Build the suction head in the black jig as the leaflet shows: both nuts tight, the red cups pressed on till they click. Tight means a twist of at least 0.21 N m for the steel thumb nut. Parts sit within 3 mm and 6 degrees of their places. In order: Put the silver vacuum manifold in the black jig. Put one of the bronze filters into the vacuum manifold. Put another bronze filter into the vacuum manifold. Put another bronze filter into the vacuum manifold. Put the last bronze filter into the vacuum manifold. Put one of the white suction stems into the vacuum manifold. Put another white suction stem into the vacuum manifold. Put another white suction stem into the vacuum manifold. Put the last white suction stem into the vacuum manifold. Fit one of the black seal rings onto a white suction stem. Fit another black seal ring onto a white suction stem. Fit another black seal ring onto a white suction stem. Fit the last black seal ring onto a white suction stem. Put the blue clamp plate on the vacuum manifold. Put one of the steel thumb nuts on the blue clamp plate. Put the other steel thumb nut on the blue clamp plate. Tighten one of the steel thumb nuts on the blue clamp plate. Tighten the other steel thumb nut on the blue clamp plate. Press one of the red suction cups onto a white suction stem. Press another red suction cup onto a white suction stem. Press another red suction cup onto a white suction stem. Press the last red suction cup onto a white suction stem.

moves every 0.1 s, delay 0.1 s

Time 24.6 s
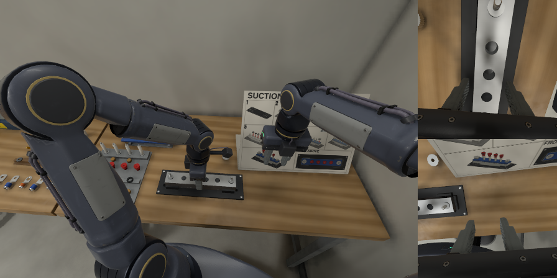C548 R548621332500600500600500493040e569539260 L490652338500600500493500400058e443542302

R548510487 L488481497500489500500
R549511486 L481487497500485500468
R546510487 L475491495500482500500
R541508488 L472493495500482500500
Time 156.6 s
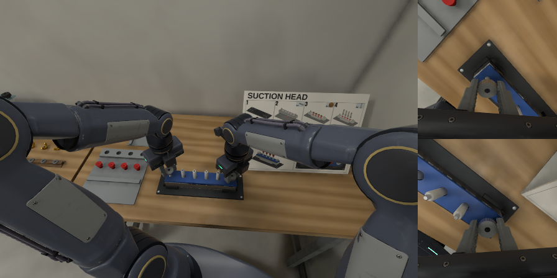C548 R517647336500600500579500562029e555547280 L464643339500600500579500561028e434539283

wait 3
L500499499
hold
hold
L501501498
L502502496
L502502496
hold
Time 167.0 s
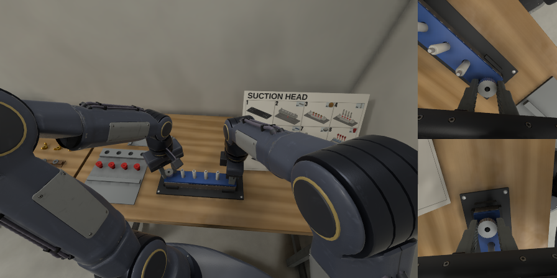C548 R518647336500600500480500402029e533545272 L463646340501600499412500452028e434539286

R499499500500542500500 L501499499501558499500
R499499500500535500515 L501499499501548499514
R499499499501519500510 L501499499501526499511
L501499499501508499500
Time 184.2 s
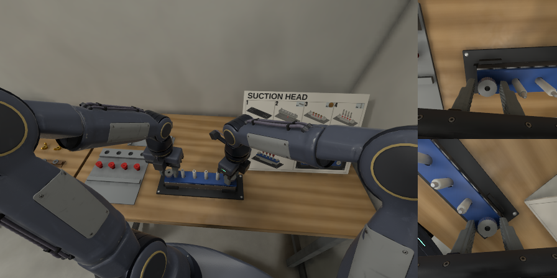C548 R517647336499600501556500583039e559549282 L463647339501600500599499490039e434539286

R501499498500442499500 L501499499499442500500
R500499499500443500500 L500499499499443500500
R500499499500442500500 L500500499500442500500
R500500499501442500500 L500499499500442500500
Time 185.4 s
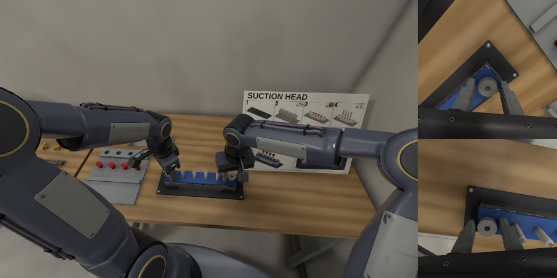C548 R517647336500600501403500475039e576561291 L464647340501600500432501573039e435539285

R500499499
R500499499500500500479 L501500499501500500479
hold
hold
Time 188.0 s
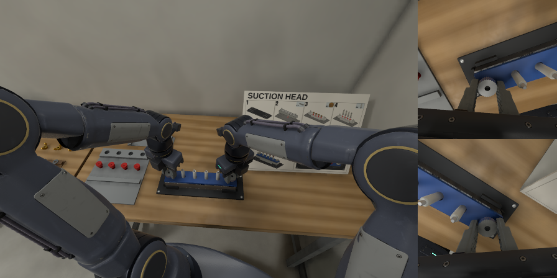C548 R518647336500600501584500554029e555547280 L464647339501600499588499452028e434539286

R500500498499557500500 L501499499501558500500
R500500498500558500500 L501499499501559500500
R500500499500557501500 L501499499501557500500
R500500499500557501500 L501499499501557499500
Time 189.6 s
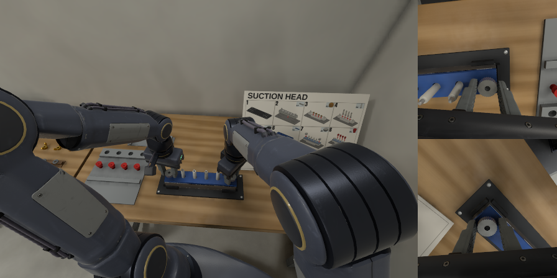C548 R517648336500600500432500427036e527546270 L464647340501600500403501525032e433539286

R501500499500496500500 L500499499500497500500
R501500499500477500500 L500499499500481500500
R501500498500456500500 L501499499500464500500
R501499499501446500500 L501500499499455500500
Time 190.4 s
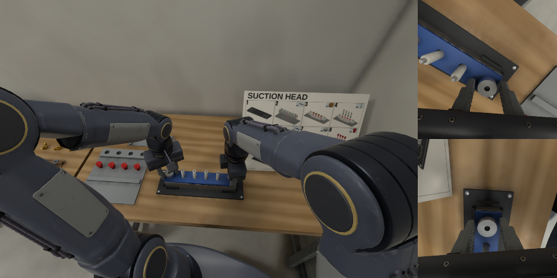C548 R518648336500600500518501402039e538545273 L464647340501600500413501451039e433539286

R500500498500442500500 L500499499499453500500
R500499499501443500500 L500499499500453500500
R501499499501444500500 L501499499500454500500
R501499499500442500500 L501499498499453500500
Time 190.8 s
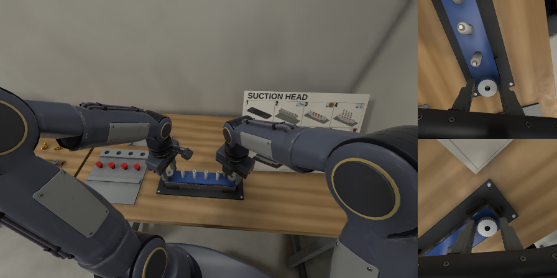C548 R517648336499600500584501446039e546545276 L464647340501600500462500408039e434539286

R501500499500442499500 L501499499499452500500
R500500499501442500500 L500500499499452500500
R500499498500442500500 L500500499500452501500
R501499498500442500500 L500499499499453501500
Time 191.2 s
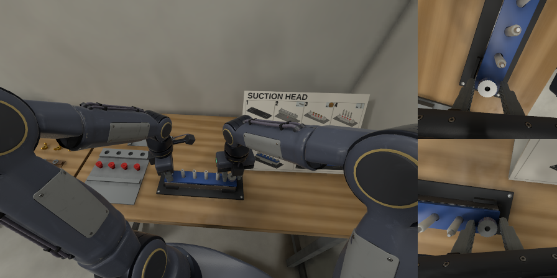C548 R517648336500600501597500525039e553547279 L464647340502600500528499404039e434539286

R501499499500442500500 L501499499499453500500
R500500499501441500500 L500499499500452500500
R500500499501442500500 L500499499500452500500
R500500499500443499500 L501499498500454500500
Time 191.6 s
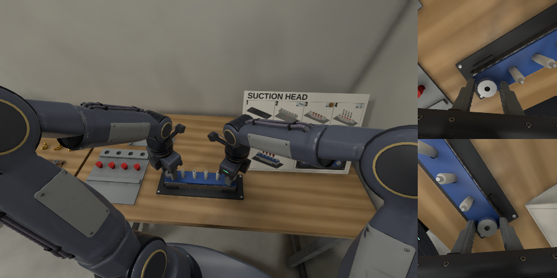C548 R517648336499600500546500589039e561550283 L464647340501600500582499443039e434539286

R500499499500443499500 L501499499499453500500
R501499499500443500500 L500500499499453500500
R501499499501442500500 L500499499500452500500
R501500499501441500500 L501499499500452500500
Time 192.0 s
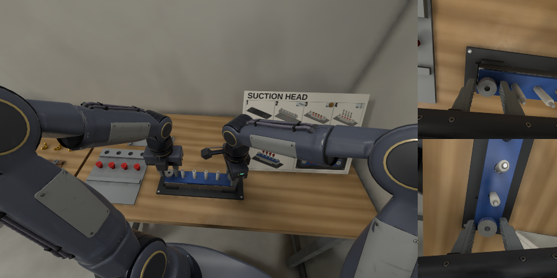C548 R517647336500600500469500595039e567553286 L464647340501600499600499505039e434539286

R500500498500442500500 L500499499500453500500
R500500499500442500500 L500500499499453500500
R500499499500442500500 L500499498499452500500
R500499499501442500500 L501499499500452500500
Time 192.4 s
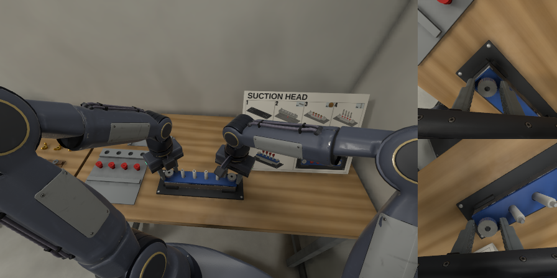C548 R517648336500600500409500541039e572557289 L464647340501600500575499567039e434539286

R501499499501445500500 L500499499500455500500
R501500499500465500500 L500499499500472500500
L501499499500489500500
R500499499500498500500
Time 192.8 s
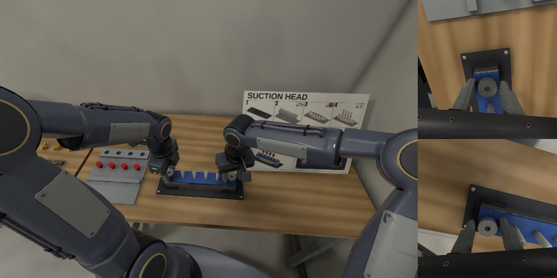C548 R518648336500600500404500472039e577562292 L463647340501600500526500597039e434539286

R500499499500500500479 L500500499500500500479
hold
hold
hold
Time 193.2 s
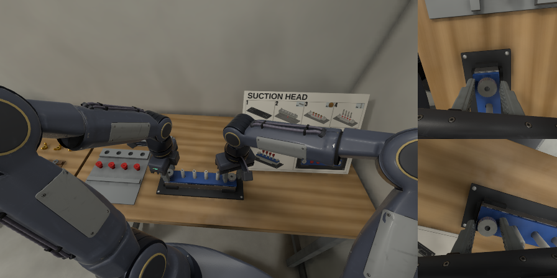C548 R517648336500600500405500470038e577562292 L464647340501600500524500597039e435539286

hold
L501499499
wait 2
R500500498500522500500 L501499499500517500500
R500500498500544500500 L501499499501534500500
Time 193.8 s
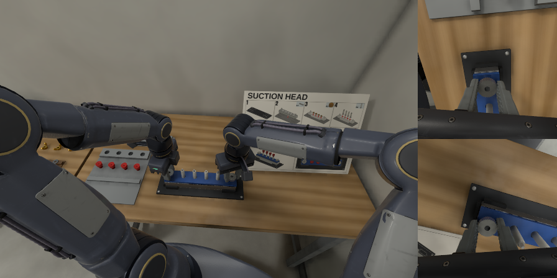C548 R517648336500600500405500470029e577562292 L464647340501600500524500597028e435539286

R500500498500555500500 L501499499501543500500
R500500498500556500500 L501499499501544500500
R500500498500556500500 L501499499501544500500
R500500498500556500500 L501499499501544500500
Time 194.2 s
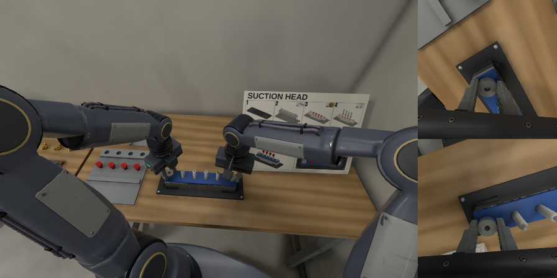C548 R517648336500600500407500537029e572557289 L464647340501600499570500571028e435539286

R500500498500555501500 L501499499501543499500
R500500499500556501500 L501499499501544499500
R500500499500555500500 L501499499501542499500
R500500499500556500500 L501499499501542499500
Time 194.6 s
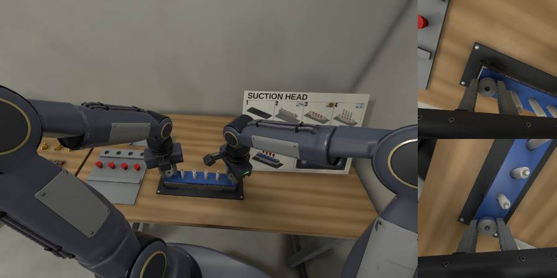C548 R517648336500600501462499592029e567553286 L464647340501600499599499517028e434539286

R500500499500556500500 L501499498501543499500
R500500499500556501500 L501499498501544499500
R500500499500555501500 L501499498501543500500
R500500499500555501500 L501499498500542500500
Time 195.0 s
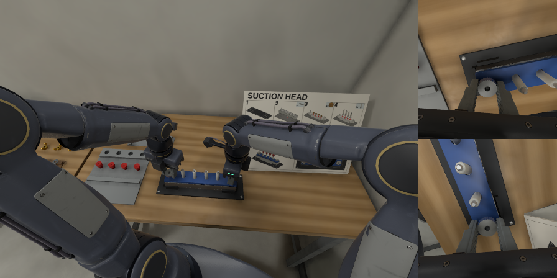C548 R518648336500600501539499592029e561550283 L464647340501600500590499457028e434539286

R500500499499556500500 L501499498500543500500
R500500499499555500500 L500499498501543500500
R500500499500556501500 L500499499501544500500
R500500499501557501500 L500499499501544500500
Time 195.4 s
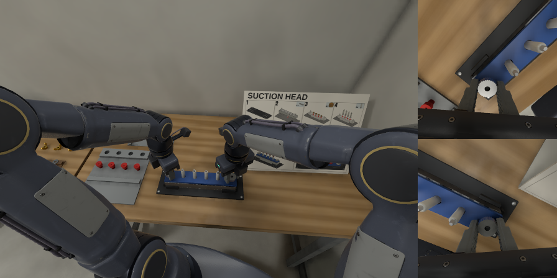C548 R518648336500600500593500538029e554547280 L464647340501600500550499413028e434539286

R500500499500555500500 L500499499501543500500
R500500499500555500500 L500499499501543500500
R500500499500555500500 L500499499501542500500
R500500499500555500500 L500499499501542500500
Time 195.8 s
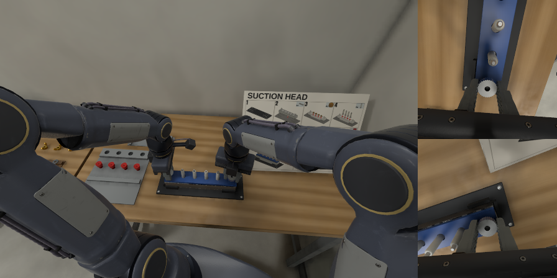C548 R517648336500600500592500460029e547546277 L464647340501600499490499401028e434539287

R500500499500555501500 L500499499501543500500
R500500499500554501500 L500499499501543500500
R500500499500545500500 L501499499502537499500
R500500499500535500500 L501499499502532499500
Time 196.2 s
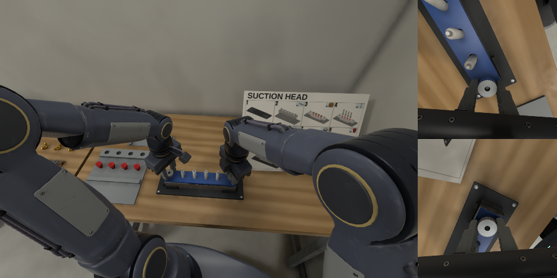C548 R517648336499600500536500407029e539545274 L464647340501600499435500424028e434539287

R500500499500531500500 L501499499501530499500
R500499499500527500500 L501499499501528500500
R500499499500517500500 L501499499501518500500
R500499499500507500500
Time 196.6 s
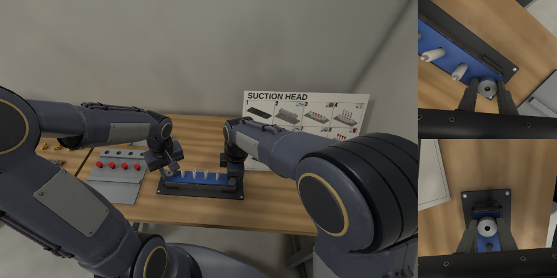C548 R517648336500600500491500400029e534545273 L464647340501600499409501458028e433539287

hold
hold
R500500499500515500500 L500499499500516499500
R500500499500528500515 L500499499500529499514
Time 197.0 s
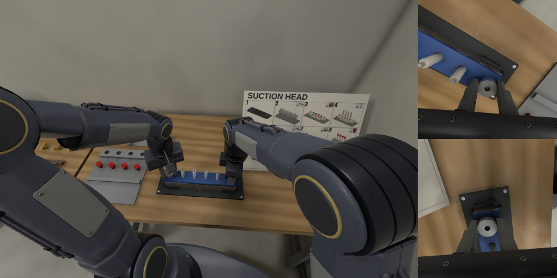C548 R517648336500600500484500401029e534545272 L464647340501600500407501464028e433539287

R500500499500523500511 L500499499501524500512
L501499499501511500500
R501499499
hold
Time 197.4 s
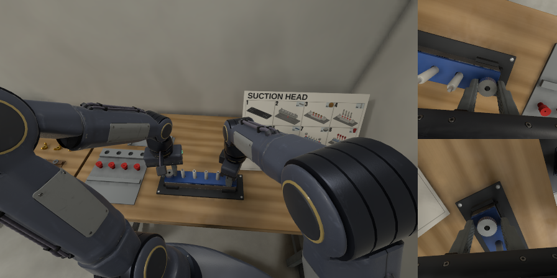C548 R517648336500600500458500409042e530546271 L464647340501600500400501491029e433539286

hold
hold
hold
R501500499500479500500
R501500498500459500500
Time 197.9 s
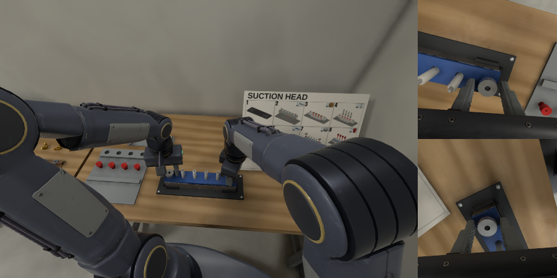C548 R517648336500600500460500408040e531546271 L464647340501600500400501492040e433539286

R501499499500448500500
R500499499500448500500
R500499499500448500500
R500499498500448500500
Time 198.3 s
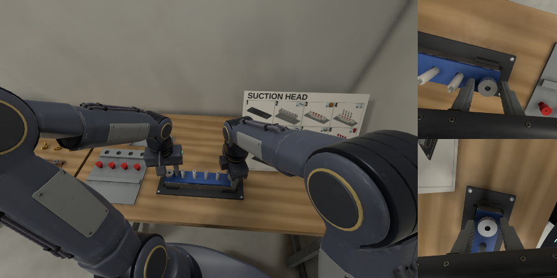C548 R517648336500600500532500405040e538545274 L464647340501600500400501492040e433539286

R501499498500449500500
R501499499500448500500
R500500499500448500500
R500500499500448500500
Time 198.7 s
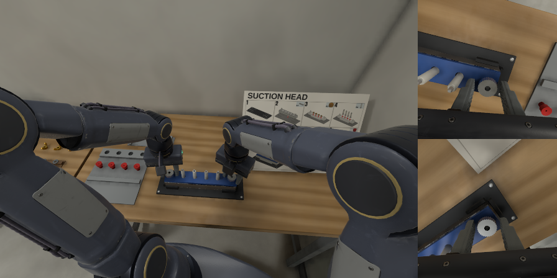C548 R518648336500600500587500451040e545546276 L464647340501600500400501492040e433539286

R500500499500447500500
R501499499500447500500
R501499499500447500500
R501499499500451500500
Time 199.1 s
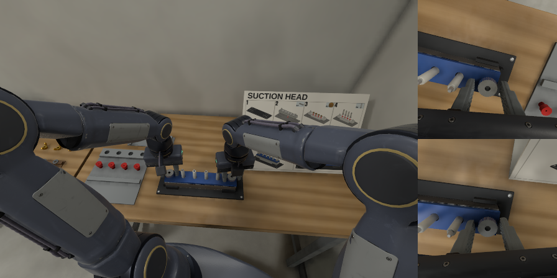C548 R517648336500600500599500514040e552547279 L464647340501600500400501492040e433539286

R500500499500469501500
hold
R500499498501498500500
R501499498501500500478
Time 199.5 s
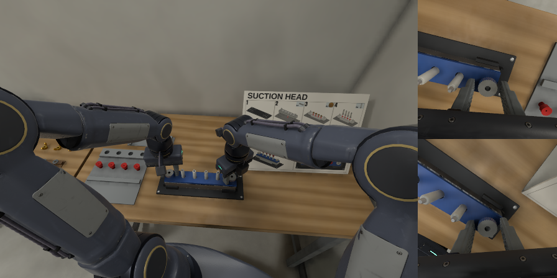C548 R517648336499600500582501558040e557548281 L464647340501600500400501492040e433539286

R501499499500500500500
hold
hold
hold
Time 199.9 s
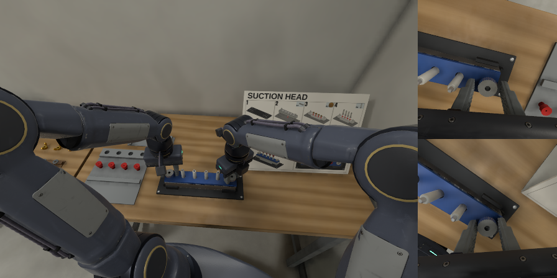C548 R517648336500600500582500558030e557548281 L464647340501600500400501492040e433539286

hold
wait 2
R500500499500511500500
R500500499500522500500
R500500499500527500500
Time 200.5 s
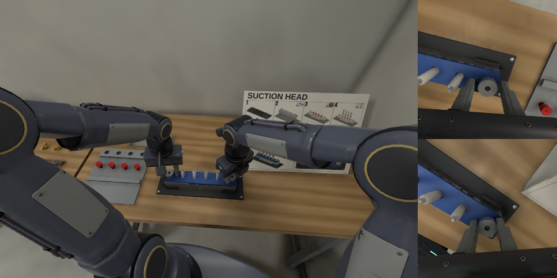C548 R517648336500600500584500554029e556548281 L464647340501600500400501492040e433539286

R500500499500527500500
R500500499500527500500
R500500499500527500500
R500500499500527500500
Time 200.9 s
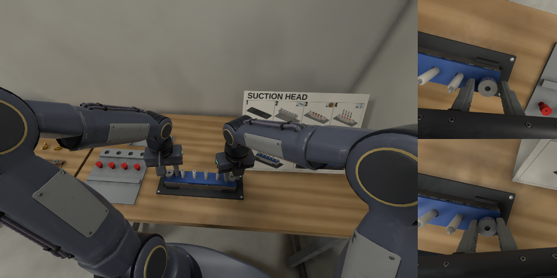C548 R517648336500600500598500517029e553547279 L464647340501600500400501492040e433539287

R500500499500527500500
R500500499500528500500
R500500499500527500500
R500500499500527500500
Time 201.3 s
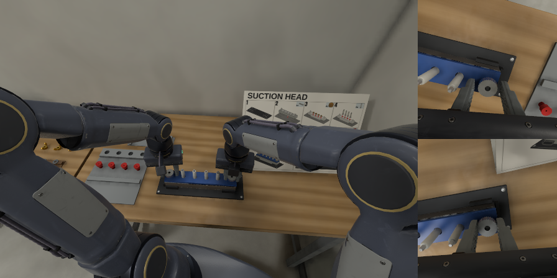C548 R517648336500600500598500478029e549546278 L464647340501600500400501492040e433539287

R500500499500527500500
R500500499500527500500
R500500499500526500500
R500500499500521500500
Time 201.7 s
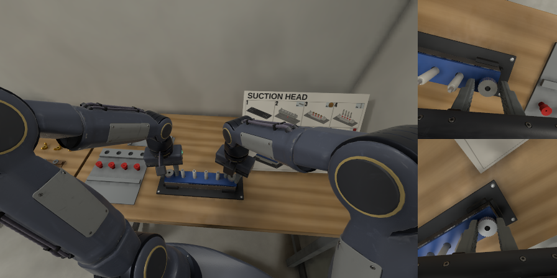C548 R517648336500600500583500444029e545546277 L464647340501600500400501492040e433539287

R500499499500514501500
R500499499500510501500
R501499499500509500500
R501499499501509500500
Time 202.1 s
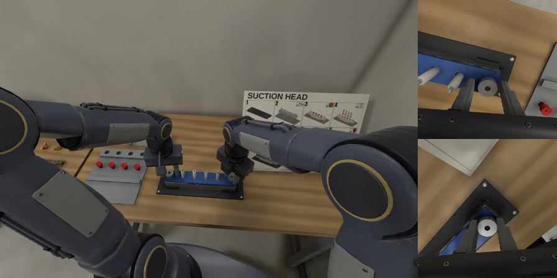C548 R517648336500600500568500426029e543545276 L464647340501600500400501492040e433539286

R500499499500499500500
hold
hold
hold
